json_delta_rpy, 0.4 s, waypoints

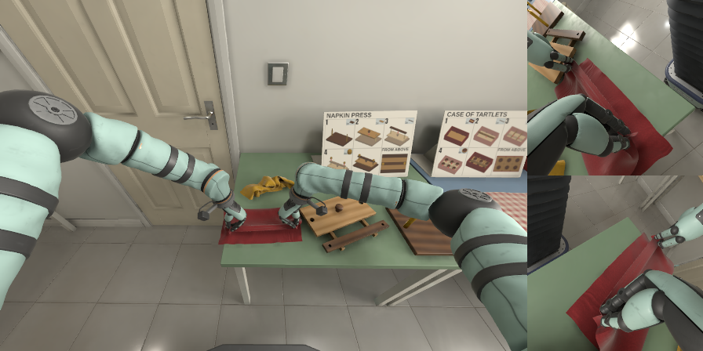R 484 -101 56, 1 -37 -93, -4 93 -37, 0, tips 11 32 106, 21 40 105, 6 43 107. L 474 108 55, -1 36 -93, -4 93 37, 0, tips 13 -33 105, 21 -45 106, 5 -44 106. Base. Head 0 34. Camera 151 -1 572, 74 0 -67, 0 -100 0

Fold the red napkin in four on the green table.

{"right": {"position": {"x": -16.2, "y": -3.5, "z": -34.0}, "rotation": {"roll": 5.5, "pitch": 0.2, "yaw": -0.5}, "thumb": {"thumb_x": 2.1, "thumb_y": 12.4, "thumb_z": -3.8}, "index": {"index_x": -2.2, "index_y": -5.3, "index_z": -1.7}, "middle": {"middle_x": -1.1, "middle_y": -8.1, "middle_z": -3.6}}, "left": {"position": {"x": -17.9, "y": 0.6, "z": -35.5}, "rotation": {"roll": -5.5, "pitch": 0.1, "yaw": 0.0}, "thumb": {"thumb_x": 0.3, "thumb_y": -9.4, "thumb_z": -3.6}, "index": {"index_x": -2.3, "index_y": 7.2, "index_z": -2.6}, "middle": {"middle_x": 0.0, "middle_y": 4.9, "middle_z": -2.2}}, "base": {"forward": 0.1, "left": 0.1, "turn_left": 0.0}, "head": {"pan": 0.0, "tilt": -0.2}}
